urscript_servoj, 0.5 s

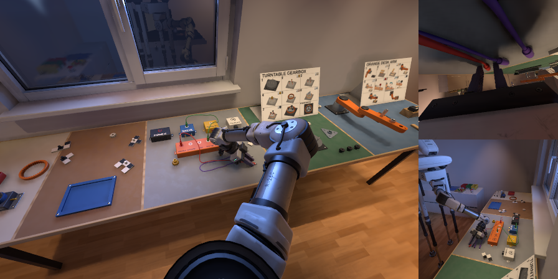R joints 28 99 -128 87 75 -96 -29, 778 -104 775, 0 -77 -64, 100 -1 0, 23. Torso joints 615. Base. Head 10 44. Camera 250 14 1411, 71 12 -69, 17 -98 0
servoj([0.4805, 1.7209, -2.2368, 1.5151, 1.3080, -1.6719, -0.5145])
rq_move(203)
set_torso([0.615])
set_base([0.000, 0.000, 0.0000])
set_head([0.1736, 0.7682])

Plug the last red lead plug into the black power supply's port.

servoj([0.4829, 1.7207, -2.2347, 1.5156, 1.3098, -1.6695, -0.5170])
rq_move(255)
set_head([0.1758, 0.7685])
